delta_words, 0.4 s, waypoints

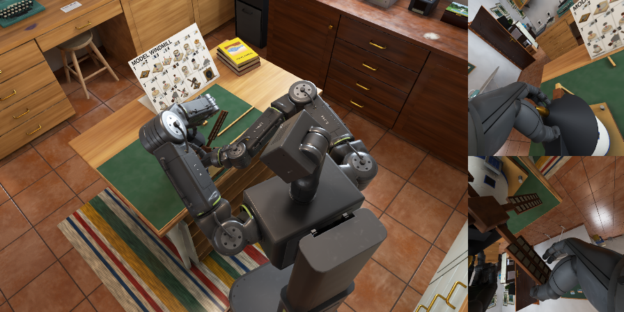R -201 918 716, -82 -16 55, -48 72 -51, 51, tips 12 7 105, 20 70 105, 5 71 106, -8 34 52, -18 33 47. L -213 974 849, -1 100 1, 97 1 -23, 40, tips 12 -13 104, 20 -65 105, 5 -66 104, -8 -34 53, -18 -33 48. Base. Camera 1226, -3 80 60, 100 3 0

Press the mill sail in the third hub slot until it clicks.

R left 4 up 23 near 21 tipnear 1 tipleft 1 open 1t500500500i500500500m500500500r500500503l500500502 L down 8 tipright 1 close 14t500491499i499504499m500504500r500500500l500500500 B500500500
